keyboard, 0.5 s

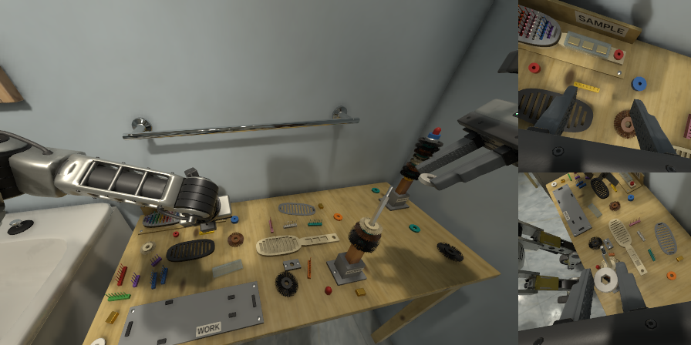R 278 167 231, -67 74 7, 11 0 99, 28. L -134 393 336, -13 85 51, 97 -1 26, 65. Base. Camera 1248, 0 58 82, 100 0 0

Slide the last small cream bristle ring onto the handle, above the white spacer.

R> x5 L> a78 f6 s17 k1 q20
